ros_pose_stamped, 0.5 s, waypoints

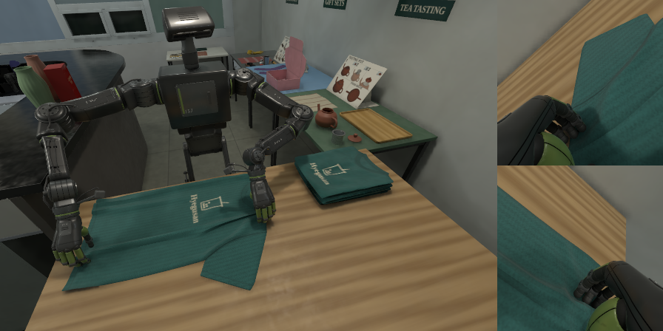R 536 -449 816, 1 0 -100, 100 -1 1, 43, tips 15 15 124, 21 74 126, 4 73 125, -13 73 122, -27 74 109. L 537 140 816, 0 0 -100, -100 0 0, 42, tips 14 -17 124, 21 -74 125, 4 -73 125, -13 -73 121, -27 -74 109. Base. Camera 1055 -17 1488, -76 18 -63, 26 97 -3
right_pose: {position: {x: 0.5356, y: -0.4487, z: 0.8159}, orientation: {x: 0.710, y: 0.704, z: 0.004, w: 0.003}}
right_gripper: {position: 0.0435}
right_thumb: {thumb_x: 0.0146, thumb_y: 0.0148, thumb_z: 0.1242}
right_index: {index_x: 0.0212, index_y: 0.0738, index_z: 0.1257}
right_middle: {middle_x: 0.0038, middle_y: 0.0727, middle_z: 0.1251}
right_ring: {ring_x: -0.0126, ring_y: 0.0731, ring_z: 0.1217}
right_little: {little_x: -0.0274, little_y: 0.0736, little_z: 0.1090}
left_pose: {position: {x: 0.5370, y: 0.1399, z: 0.8158}, orientation: {x: -0.706, y: 0.708, z: 0.000, w: 0.003}}
left_gripper: {position: 0.0423}
left_thumb: {thumb_x: 0.0144, thumb_y: -0.0166, thumb_z: 0.1243}
left_index: {index_x: 0.0210, index_y: -0.0745, index_z: 0.1253}
left_middle: {middle_x: 0.0043, middle_y: -0.0732, middle_z: 0.1251}
left_ring: {ring_x: -0.0129, ring_y: -0.0726, ring_z: 0.1214}
left_little: {little_x: -0.0274, little_y: -0.0741, little_z: 0.1092}
base: {forward: 0.0000, left: 0.0000, turn_left: 0.000}

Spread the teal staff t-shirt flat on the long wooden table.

right_pose: {position: {x: 0.5284, y: -0.4491, z: 0.8114}, orientation: {x: 0.710, y: 0.704, z: 0.001, w: 0.001}}
right_gripper: {position: 0.0363}
right_thumb: {thumb_x: 0.0146, thumb_y: 0.0124, thumb_z: 0.1242}
right_index: {index_x: 0.0212, index_y: 0.0630, index_z: 0.1256}
right_middle: {middle_x: 0.0038, middle_y: 0.0631, middle_z: 0.1251}
right_ring: {ring_x: -0.0126, ring_y: 0.0632, ring_z: 0.1217}
right_little: {little_x: -0.0276, little_y: 0.0637, little_z: 0.1090}
left_pose: {position: {x: 0.5304, y: 0.1402, z: 0.8119}, orientation: {x: -0.706, y: 0.708, z: 0.003, w: 0.003}}
left_gripper: {position: 0.0260}
left_thumb: {thumb_x: 0.0148, thumb_y: -0.0247, thumb_z: 0.1243}
left_index: {index_x: 0.0210, index_y: -0.0657, index_z: 0.1253}
left_middle: {middle_x: 0.0043, middle_y: -0.0636, middle_z: 0.1251}
left_ring: {ring_x: -0.0128, ring_y: -0.0628, ring_z: 0.1214}
left_little: {little_x: -0.0275, little_y: -0.0643, little_z: 0.1092}
